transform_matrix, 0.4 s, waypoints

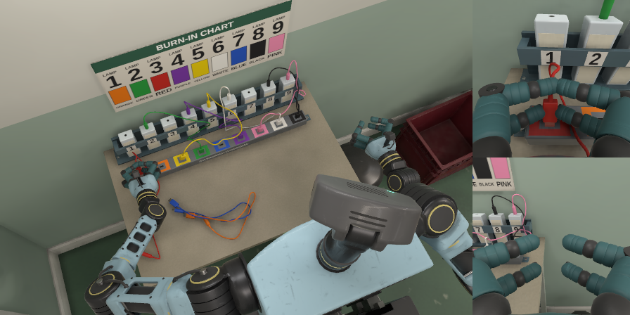R 420 -363 978, 100 0 -8, 0 -100 0, 21, tips 19 -19 109, 19 19 109, -19 19 109, -19 -19 109. L 591 328 869, 95 0 -31, 0 -100 2, 0, tips 19 10 105, 19 1 108, -19 -14 109, -19 12 110. Base. Camera -37 220 2125, 39 -14 -91, -37 -93 -1
right matrix: 0.085 0.005 0.996 0.420 0.003 -1.000 0.004 -0.363 0.996 0.003 -0.085 0.978; gripper: 0.021; thumb: 0.019 -0.019 0.109; index: 0.019 0.019 0.109; middle: -0.019 0.019 0.109; ring: -0.019 -0.019 0.109
left matrix: 0.305 0.002 0.952 0.591 0.018 -1.000 -0.003 0.328 0.952 0.018 -0.305 0.869; gripper: 0.000; thumb: 0.019 0.010 0.105; index: 0.019 0.001 0.108; middle: -0.019 -0.014 0.109; ring: -0.019 0.012 0.110
base: 0.000 0.000 0.000

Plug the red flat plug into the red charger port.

right matrix: 0.088 0.009 0.996 0.420 0.003 -1.000 0.008 -0.362 0.996 0.003 -0.088 0.978
left matrix: 0.304 0.003 0.953 0.595 0.020 -1.000 -0.004 0.328 0.952 0.020 -0.304 0.867; thumb: 0.019 -0.001 0.096; index: 0.019 0.019 0.086; middle: -0.019 0.010 0.087; ring: -0.019 -0.012 0.086
